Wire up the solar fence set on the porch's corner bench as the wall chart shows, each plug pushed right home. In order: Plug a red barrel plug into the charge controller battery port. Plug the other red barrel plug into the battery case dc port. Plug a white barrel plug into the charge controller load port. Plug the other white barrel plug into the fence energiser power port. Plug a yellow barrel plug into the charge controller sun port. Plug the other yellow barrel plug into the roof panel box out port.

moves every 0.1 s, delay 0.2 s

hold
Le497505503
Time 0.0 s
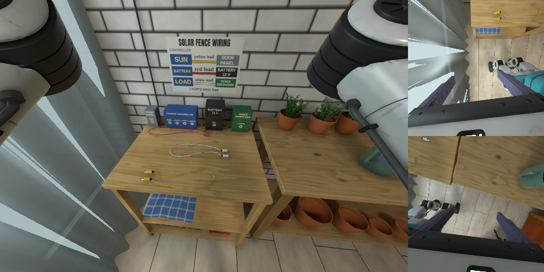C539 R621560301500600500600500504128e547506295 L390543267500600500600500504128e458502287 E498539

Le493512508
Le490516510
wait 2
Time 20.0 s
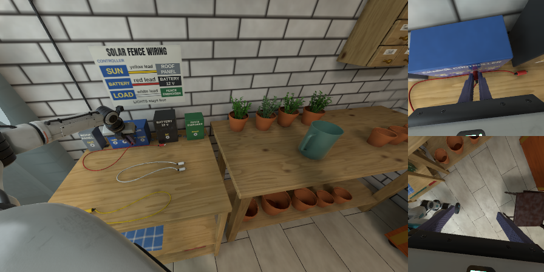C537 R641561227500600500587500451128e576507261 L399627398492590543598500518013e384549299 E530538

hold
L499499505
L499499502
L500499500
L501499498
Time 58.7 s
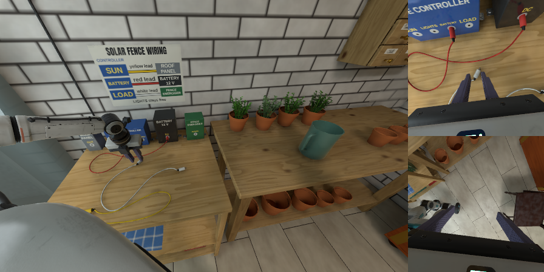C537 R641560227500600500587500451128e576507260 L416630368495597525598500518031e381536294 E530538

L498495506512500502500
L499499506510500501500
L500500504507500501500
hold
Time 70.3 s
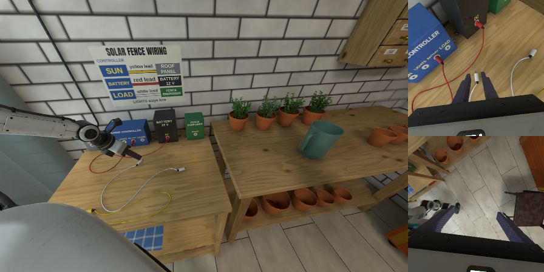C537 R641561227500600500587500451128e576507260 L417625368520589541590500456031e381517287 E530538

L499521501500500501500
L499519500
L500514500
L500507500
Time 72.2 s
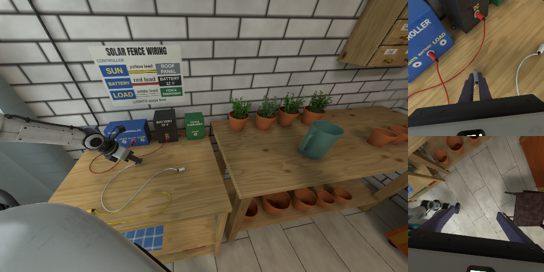C537 R641561227500600500587500451128e576507260 L417632369520589541590500457013e381523290 E530538

L498488512500485500500
L497497513500482500500
L496501512500482500500
L496502512500482500500
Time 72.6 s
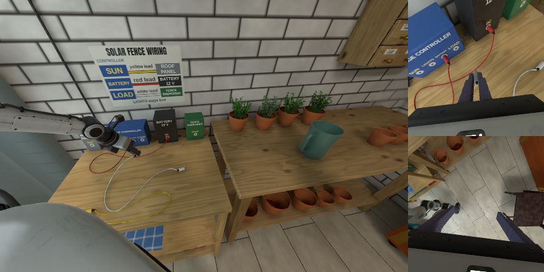C537 R641561227500600500587500451128e576507260 L416624374512589544596500474013e382518289 E530538

L496502513501482500500
L496502515501483500500
L496503518500484500500
L495504524500487500500
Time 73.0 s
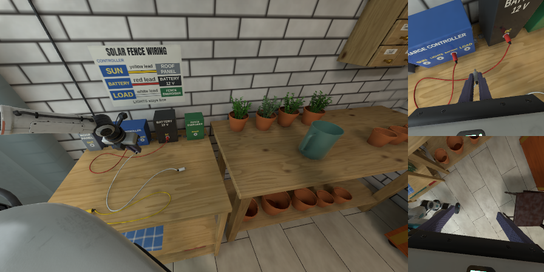C537 R641561227500600500587500451128e576507260 L414625379499589546600500501013e381525292 E530538

L494505529501492500500
L495504524501496500500
L497503515
L499501508
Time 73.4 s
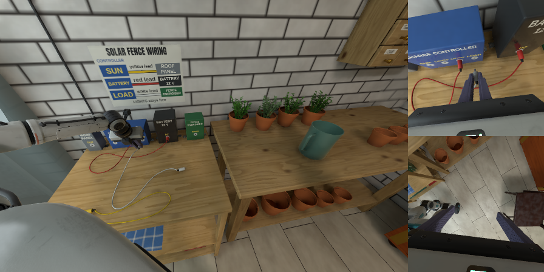C538 R641561227500600500587500451128e576507260 L412627390492589545598500518013e382543296 E530538

hold
hold
hold
hold
hold
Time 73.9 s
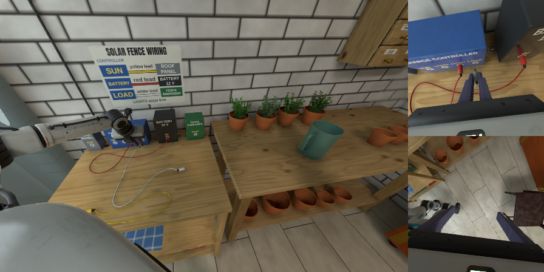C537 R641561227500600500587500451128e576507260 L411627393492589546598500518013e384549297 E530538

hold
L500500505
L500499510499500500500e507519505
L501499512
L500500511
L498500511
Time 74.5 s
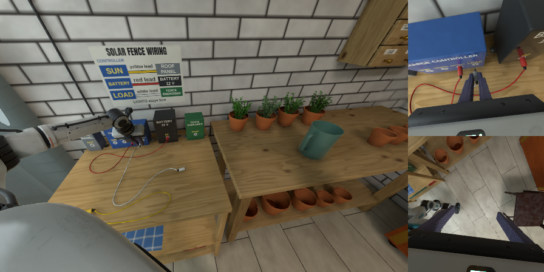C537 R641561227500600500587500451128e576507260 L411627395492589545598500518013e385553298 E530538

L498500510
L498500511
L497500512
L497500511
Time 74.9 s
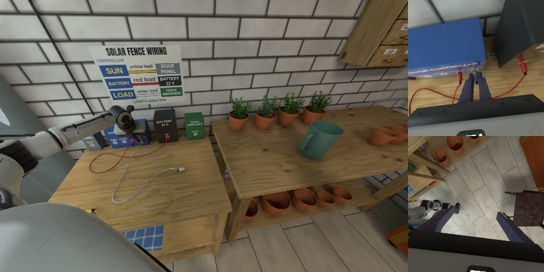C537 R641561227500600500587500451128e576507261 L411627399492590544598500518013e388559301 E530538

hold
hold
L499500505
L499500502
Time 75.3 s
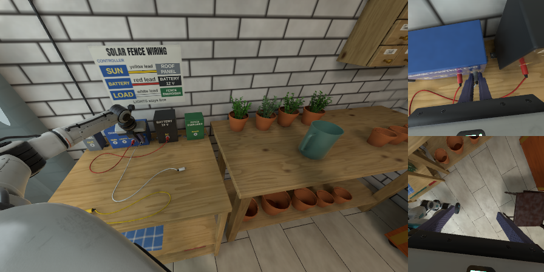C537 R641561227500600500587500451128e576507261 L411627401492590543598500518013e390560302 E530538

L500500500
L500499498
L500499497
hold
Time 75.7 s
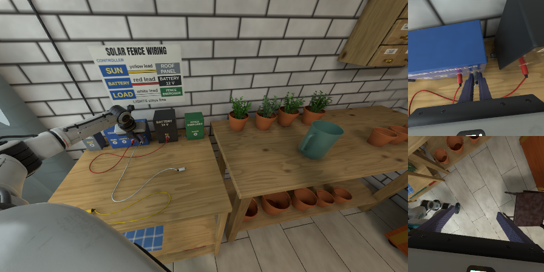C538 R641561227500600500587500451128e576507260 L411627400492589545598500518013e389559301 E530538

hold
L501499498499500500516
hold
L500499497500500500500
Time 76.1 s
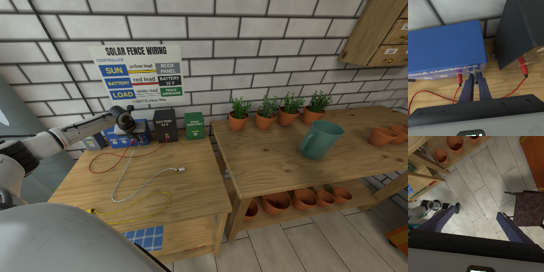C538 R641560226500600500587500451128e576507260 L411627400492589545598500518013e388559300 E530538

hold
hold
hold
hold
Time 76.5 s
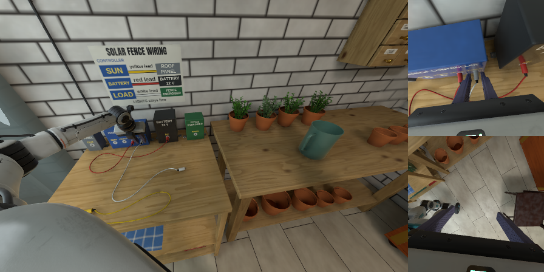C537 R641561227500600500587500451128e576507260 L411626400492589545598500518029e388558300 E530538

hold
L501495498
L502489495
L505482489500503500500
L510480485500507500500
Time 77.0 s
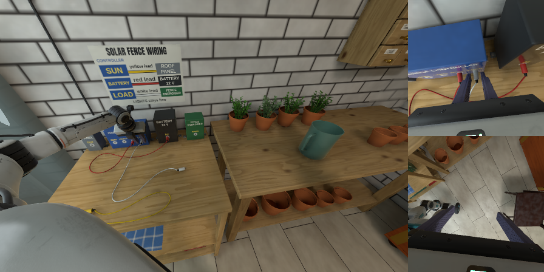C537 R641561227500600500587500451128e576507260 L411626399492589545598500518029e388557300 E530538

L517487485500512500500
L522496486499516500500
L524500487499517500500
L524501487500517500500
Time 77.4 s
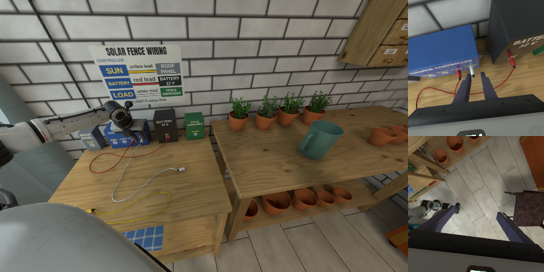C537 R641561227500600500587500451128e576507260 L416619394496589546600500507029e383547297 E530538

L523501486500518500500
L523500486500518499500
L524500486500518499500
L524501486499517500500
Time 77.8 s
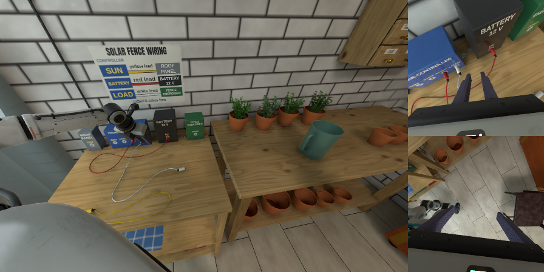C537 R641561227500600500587500451128e576507260 L426619388508589545598501480029e382540296 E530538

L523501486499517500500
L524500486500518499500
L523501485500518500500
L523501485500517500500
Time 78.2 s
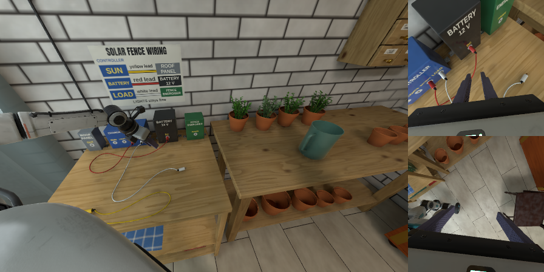C537 R641561227500600500587500451128e576507260 L437619382520589541589500455029e382538295 E530538

L524500486500517499500
L523500486500518500500
L523500485500518500500
L523500485499517500500
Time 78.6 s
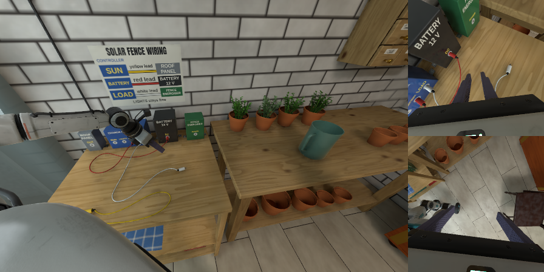C537 R641561227500600500587500451128e576507260 L447619375531589534574500432029e382539295 E530538

L523501485499517500500
L523501485500518499500
L523501485500518499500
L523503484500516500500
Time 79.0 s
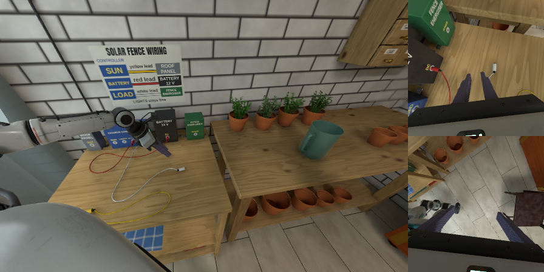C537 R641561227500600500587500451128e576507260 L458619368539589524553500415029e383546297 E530538

L524508484500513500500
L523512485500509500500
L517512489500505500500
L511509493
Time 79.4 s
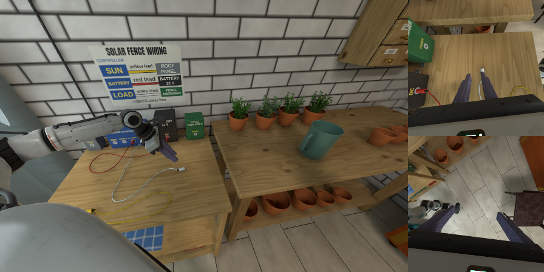C537 R641561227500600500587500451128e576507260 L468621361544589514530500405029e386555299 E530538

L506505496
hold
hold
hold
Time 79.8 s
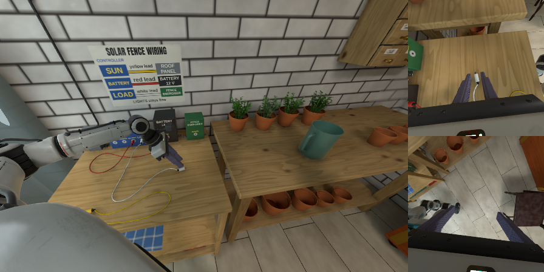C537 R641561227500600500587500451128e576507260 L474625358544589512526500403029e388560300 E530538

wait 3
L499503500500499500500
L499506500500497500500
L499510500500496500500
L498514500500495500500
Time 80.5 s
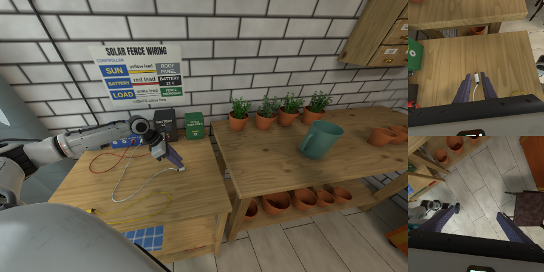C537 R641561227500600500587500451128e576507260 L474625358544589512526500404029e388560299 E530538

L498518500500495500500
L500518500500497500500
L500515500
L499510500
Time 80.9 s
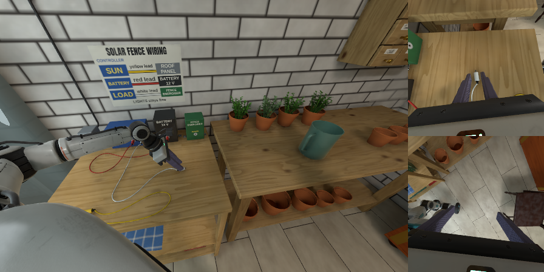C537 R641561227500600500587500451128e576507260 L473631358544589515533500406029e388561298 E530538

L500505500
hold
hold
L500499500500500500471
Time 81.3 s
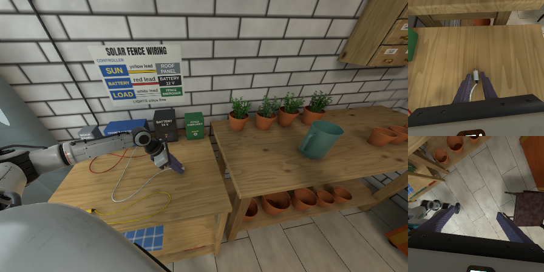C537 R641561227500600500587500451128e576507260 L473636358543589516534500406029e389564298 E530538

hold
hold
hold
hold
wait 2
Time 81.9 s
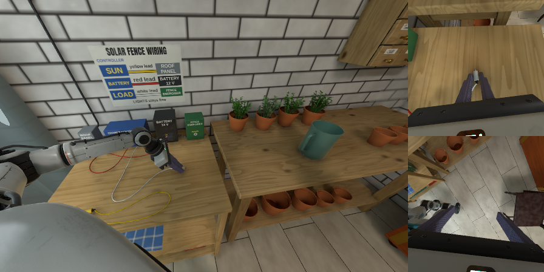C537 R641561227500600500587500451128e576507260 L473636358543589516534500406014e389563298 E530538

hold
L501494502
L502487504
L505476508500498500500
L507469512500496500500
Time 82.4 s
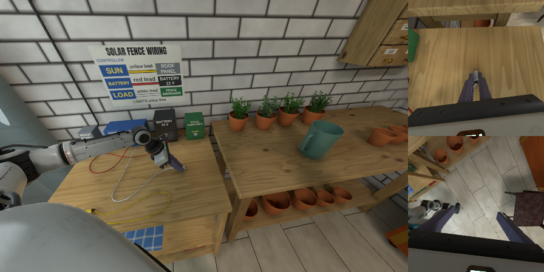C537 R641561227500600500587500451128e576507260 L473634358543589516534500406013e389563298 E530538

L509473515500492500500
L510482517500486500500
L509491518500483500500
L508497516500482500500
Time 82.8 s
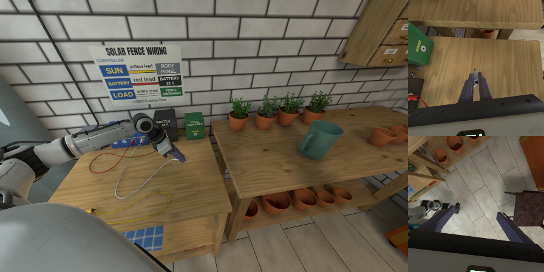C537 R641561227500600500587500451128e576507260 L477623364541589520543500410013e391563301 E530538

L507500515500482500500
L507500515500482500500
L507501515500482500500
L507500515501483500500
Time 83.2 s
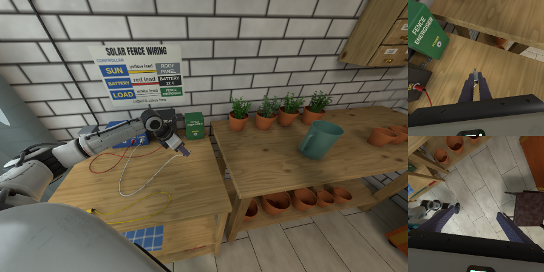C537 R641561227500600500587500451128e576507260 L480621371534589530566500425013e397569305 E530538

L507500515501483500500
L507500514500482500500
L507500514500482500500
L506500515500482500500
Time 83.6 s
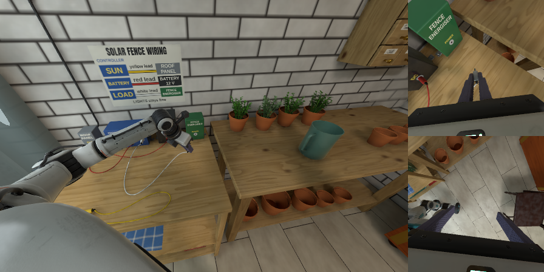C537 R641561227500600500587500451128e576507260 L483622378525589538584500446013e405574309 E530538

L506500514500483500500
L506499514501483500500
L506500514501482500500
L506500514500482500500
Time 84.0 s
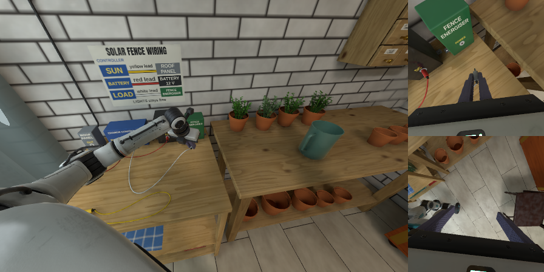C537 R641561227500600500587500451128e576507260 L486621385514589543596499471013e416578313 E530538

L507500514500482500500
L506501514500483500500
L505503518501484501500
L503505523501485501500
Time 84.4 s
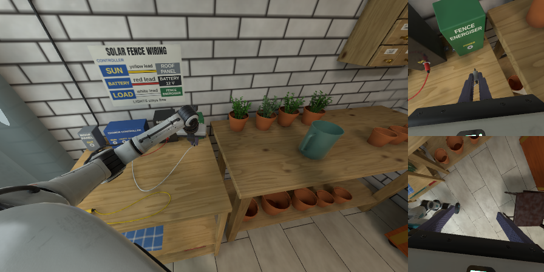C537 R641561227500600500587500451128e576507260 L489622391501589545600499499013e428580317 E530538

L500508527500490500500
L497511528500495500500
L496509523
L498506515
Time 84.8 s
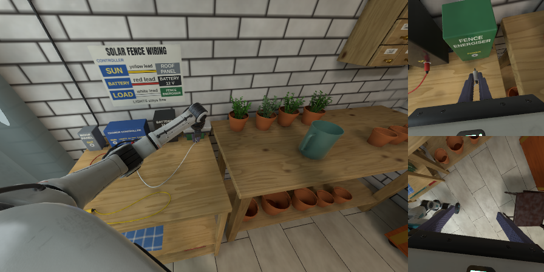C537 R641561227500600500587500451128e576507260 L489625402492589544598500518013e441578320 E530538

L499503508
hold
L500500500501500499500
hold
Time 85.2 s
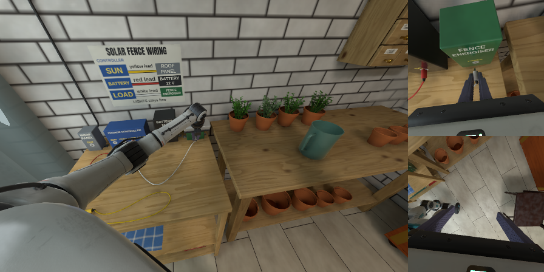C537 R641561227500600500587500451128e576507260 L489627407491589545598500518013e445576321 E530538

L499500500500500500500
hold
hold
L501499505
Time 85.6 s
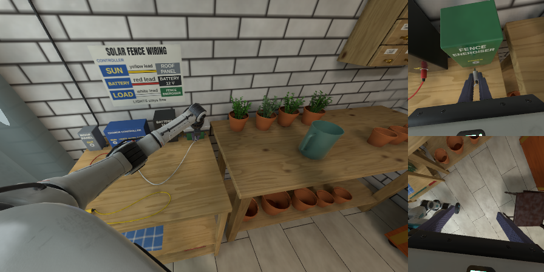C537 R641561227500600500587500451128e576507260 L488627407492589545598500519013e444577321 E530538

L502499510
L501499511
L500499510
L499500510
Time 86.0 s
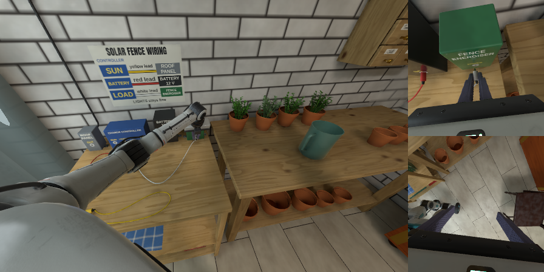C537 R641561227500600500587500451128e576507260 L489627410492589545598500519013e446575322 E530538

L499500510
L497500511
L497500512
L497500511
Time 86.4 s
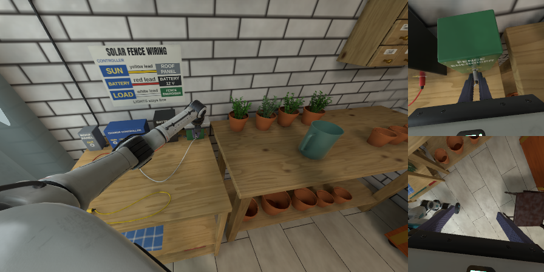C537 R641561227500600500587500451128e576507261 L489627414492590544598500518013e450573324 E530538

L498500508
hold
hold
L498500505
L499500503
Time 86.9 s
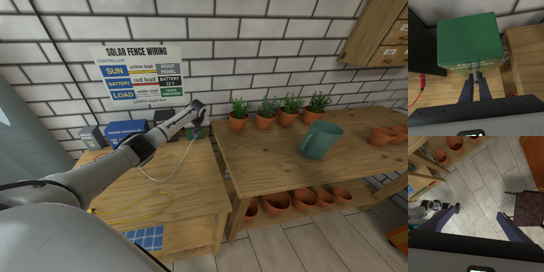C537 R641561227500600500587500451128e576507261 L488627415492590543598500518013e451572324 E530538

L499500500
L500500498
hold
L500499497
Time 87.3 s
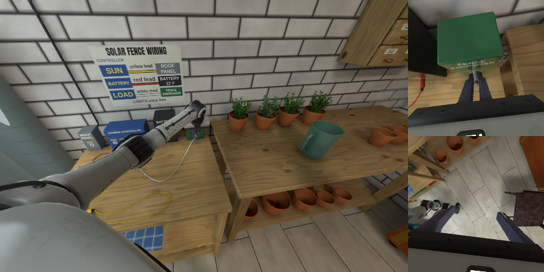C538 R641561227500600500587500451128e576507260 L488627414492589545598500518013e450573323 E530538

hold
hold
hold
L500499497499500501516
hold
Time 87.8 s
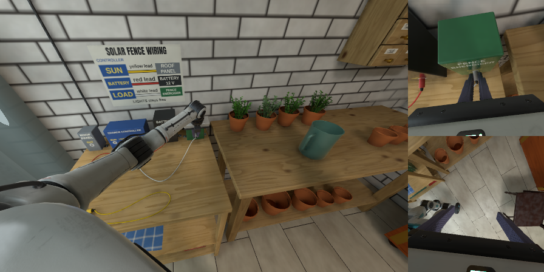C538 R641560226500600500587500451128e576507260 L488627414492589546598499518013e449573323 E530538

hold
hold
hold
hold
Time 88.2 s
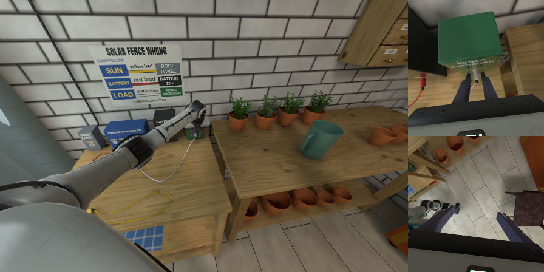C537 R641561227500600500587500451128e576507260 L488626414491589545598500518029e450573323 E530538

L500501500
hold
hold
L501494497
L500487493500500499500
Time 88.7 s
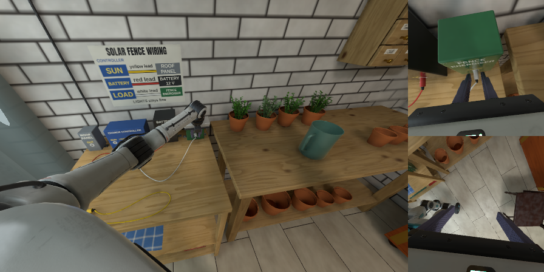C537 R641561227500600500587500451128e576507260 L488627414491589545598501518029e450573323 E530538

L494482486500497499500e483500500
L487481478500493500500
L476487470500487500500
L466496465499482500500
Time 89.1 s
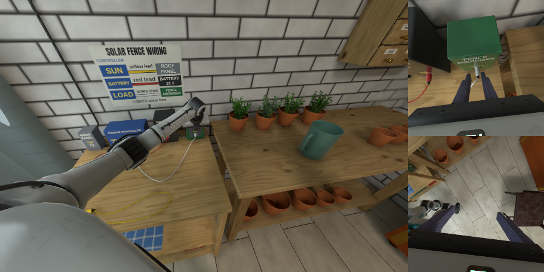C537 R641561227500600500587500451128e576507260 L487621409491589545598500521029e445573323 E530538

L461501463499480500500
L459502461499479500500
L458501459499479501500
L458501459499478501500e472507486
